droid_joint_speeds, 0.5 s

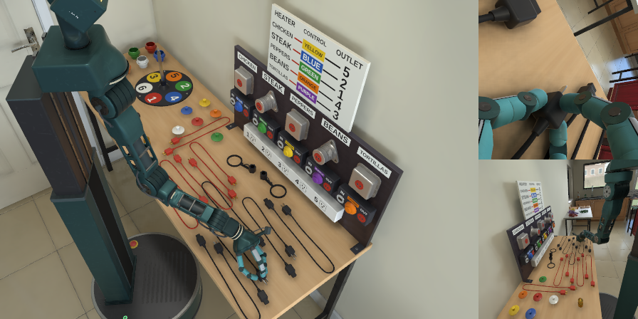R joints 33 8 76 23 -42 59, 504 -308 24, 41 -74 -53, -63 -65 43, 20, tips 0 -22 152, 9 5 152, -20 12 152. Torso joints 737. Base. Camera 362 -954 1308, 6 68 -73, 100 -8 1

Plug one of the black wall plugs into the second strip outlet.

[0.00, -0.04, 0.24, -0.09, -0.19, 0.11, 0.98, 0.000, 0.007, -0.003, -0.008, -0.005, -0.006, 0.010, -0.006, -0.005, 0.000, 0.000, 0.000, 0.000]
